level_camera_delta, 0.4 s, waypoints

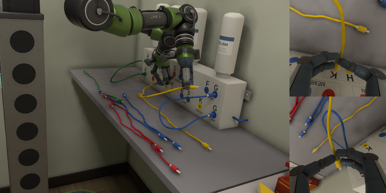R 172 285 911, 21 98 4, 14 -7 99, 4, tips 0 -13 128, 12 4 130, -12 12 130. L 104 362 1192, 11 99 5, -57 2 82, 3, tips 0 11 128, 12 -5 131, -12 -13 130. Base. Camera 436, 3 34 94, 100 -9 0

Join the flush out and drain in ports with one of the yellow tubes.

R499500501500500500496t500504498i500495497m500495497 L502533502502500501497t500490493i500509494m500509495 B500500500
